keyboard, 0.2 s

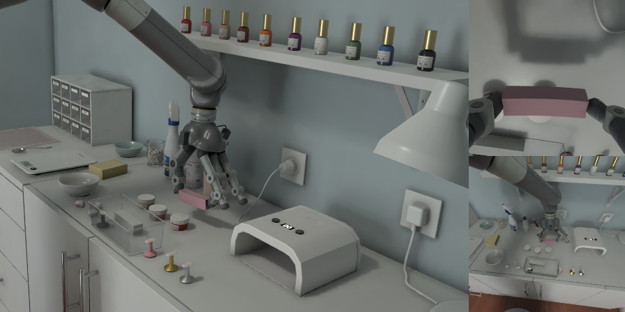R -64 461 1206, -5 99 -9, 75 -3 -66, 90, tips 0 -59 175, 30 120 161, 0 54 178, -30 117 164. Camera 543, 2 29 96, 100 -6 0

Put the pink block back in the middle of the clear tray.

> a19 r25 s16 e1 x15 ring 0 -1 1
